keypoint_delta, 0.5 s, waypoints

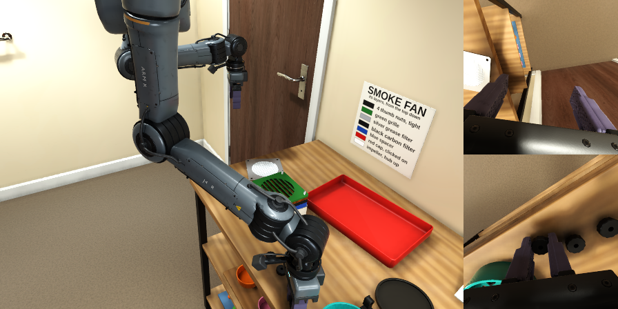R 141 666 421, 0 100 0, -10 0 99, 24. L 11 491 1161, 0 100 0, -12 0 99, 94. Base. Camera 1482, 0 54 84, 100 0 0

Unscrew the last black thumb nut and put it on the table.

R501501501499500487502500511 L500500500 B500500500
